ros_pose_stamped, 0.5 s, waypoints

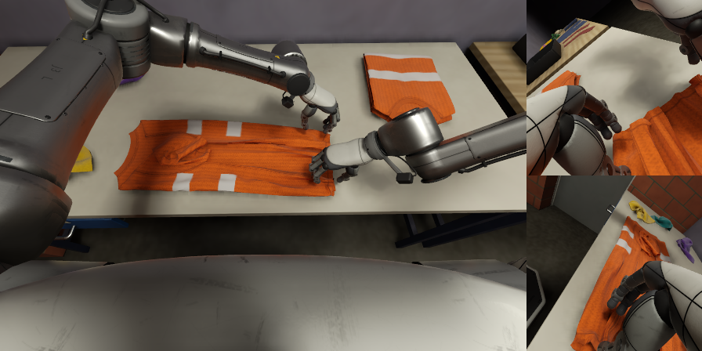R 398 -187 881, 0 1 -100, 12 99 1, 44, tips 14 21 134, 25 81 136, 7 81 136, -11 81 132. L 574 -169 889, -1 -1 -100, 7 100 -1, 44, tips 14 -21 134, 25 -81 135, 7 -81 136, -11 -81 132. Base. Head 0 62. Camera 120 -3 1429, 47 0 -89, 0 -100 0
right_pose: {position: {x: 0.3977, y: -0.1868, z: 0.8815}, orientation: {x: -0.062, y: -0.998, z: -0.006, w: 0.000}}
right_gripper: {position: 0.0441}
right_thumb: {thumb_x: 0.0137, thumb_y: 0.0206, thumb_z: 0.1340}
right_index: {index_x: 0.0248, index_y: 0.0811, index_z: 0.1355}
right_middle: {middle_x: 0.0066, middle_y: 0.0806, middle_z: 0.1356}
right_ring: {ring_x: -0.0115, ring_y: 0.0813, ring_z: 0.1316}
left_pose: {position: {x: 0.5742, y: -0.1689, z: 0.8886}, orientation: {x: -0.036, y: -0.999, z: 0.003, w: 0.005}}
left_gripper: {position: 0.0440}
left_thumb: {thumb_x: 0.0137, thumb_y: -0.0207, thumb_z: 0.1340}
left_index: {index_x: 0.0252, index_y: -0.0807, index_z: 0.1353}
left_middle: {middle_x: 0.0067, middle_y: -0.0812, middle_z: 0.1355}
left_ring: {ring_x: -0.0112, ring_y: -0.0812, ring_z: 0.1317}
base: {forward: 0.0000, left: 0.0000, turn_left: 0.000}
head: {pan: -0.002, tilt: 1.083}

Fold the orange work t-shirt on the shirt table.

right_pose: {position: {x: 0.3926, y: -0.1766, z: 0.8706}, orientation: {x: -0.051, y: -0.999, z: -0.009, w: 0.001}}
right_gripper: {position: 0.0447}
right_thumb: {thumb_x: 0.0139, thumb_y: 0.0204, thumb_z: 0.1340}
right_index: {index_x: 0.0248, index_y: 0.0812, index_z: 0.1355}
right_middle: {middle_x: 0.0066, middle_y: 0.0806, middle_z: 0.1357}
right_ring: {ring_x: -0.0114, ring_y: 0.0814, ring_z: 0.1316}
left_pose: {position: {x: 0.5739, y: -0.1935, z: 0.8722}, orientation: {x: -0.045, y: -0.999, z: 0.007, w: 0.001}}
left_gripper: {position: 0.0443}
left_thumb: {thumb_x: 0.0140, thumb_y: -0.0205, thumb_z: 0.1340}
left_index: {index_x: 0.0252, index_y: -0.0801, index_z: 0.1353}
left_middle: {middle_x: 0.0067, middle_y: -0.0813, middle_z: 0.1355}
left_ring: {ring_x: -0.0112, ring_y: -0.0813, ring_z: 0.1317}
base: {forward: 0.0000, left: 0.0000, turn_left: -0.001}
